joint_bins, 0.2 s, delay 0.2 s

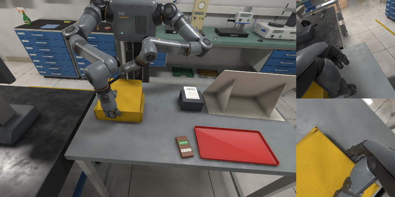R joints 68 26 -62 66 80 -90 43, 587 -28 103, -70 -1 -72, 71 16 -69, 96, tips 17 -13 122, 29 107 123, 6 107 125, -18 107 121. L joints 35 54 -49 132 85 -66 -5, 359 10 126, -31 -4 -95, -15 99 1, 50, tips 17 -13 123, 27 -79 125, 6 -80 125, -16 -80 122. Torso joints 717. Base. Camera 1075 154 584, -75 -3 -66, -7 100 3

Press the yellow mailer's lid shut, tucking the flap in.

128 128 128 128 128 128 128 255 128 128 128 128 128 128 128 128 128 128 128 128 128 127 123 126 110 132 125 135 128 128 128 128 128 128 128 128 128 128 128 128 128 128 128 128
